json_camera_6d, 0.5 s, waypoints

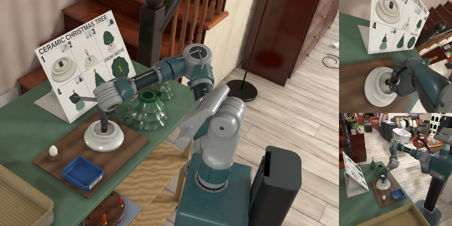R -232 27 1435, -10 75 65, -9 -66 75, 20, tips 16 29 124, 23 63 125, 6 64 124, -10 40 59, -21 40 53. Camera 1075, 11 -75 -65
{"arm": {"position": [-0.232, 0.027, 1.435], "rotation": [-0.991, -0.019, -0.136, -0.090, -0.659, 0.747], "gripper": 0.020, "thumb": [0.016, 0.029, 0.124], "index": [0.023, 0.063, 0.125], "middle": [0.006, 0.064, 0.124], "ring": [-0.010, 0.040, 0.059], "little": [-0.021, 0.040, 0.053]}}

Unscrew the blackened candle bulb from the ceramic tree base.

{"arm": {"position": [-0.230, 0.026, 1.436], "rotation": [-0.371, 0.591, -0.716, -0.923, -0.320, 0.213], "gripper": 0.005, "thumb": [0.016, 0.042, 0.121], "index": [0.023, 0.060, 0.124], "middle": [0.006, 0.059, 0.122], "ring": [-0.011, 0.042, 0.057], "little": [-0.021, 0.041, 0.052]}}
